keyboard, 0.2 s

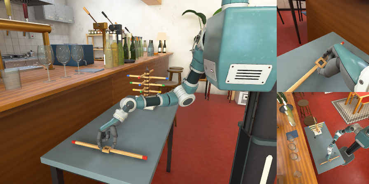R -140 459 675, 5 91 -42, -99 -2 -16, 21, tips 15 21 124, 16 71 125, 6 44 68, -10 40 60, -21 39 55. Base. Camera 1215, 0 28 96, 100 -1 0

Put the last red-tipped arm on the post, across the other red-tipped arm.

> d5 r35 w11 e4 x15 thumb 0 -6 2 index -2 6 2 middle 0 0 -2 ring 0 0 -1 little 0 1 -1
